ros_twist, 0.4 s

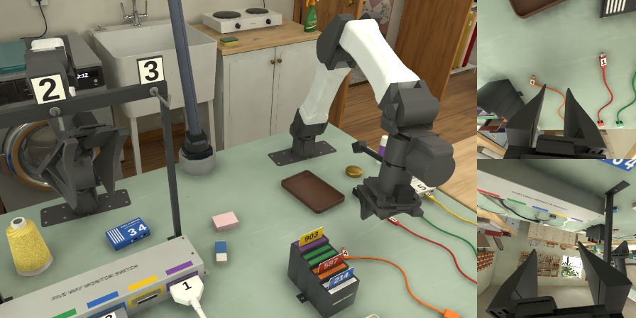R 268 -280 179, 77 26 -59, -51 81 -30, 75. L 414 238 71, 10 -11 -99, 33 94 -7, 38. Camera 856 -271 607, -76 35 -55, 41 91 1

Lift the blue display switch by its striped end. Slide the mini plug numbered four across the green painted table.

right_twist: {linear: {x: -0.097, y: 0.059, z: -0.094}, angular: {x: -0.65, y: 0.15, z: 0.80}}
right_gripper: {position: 0.075}
left_twist: {linear: {x: 0.024, y: -0.094, z: -0.055}, angular: {x: -0.17, y: -0.33, z: -0.34}}
left_gripper: {position: 0.030}
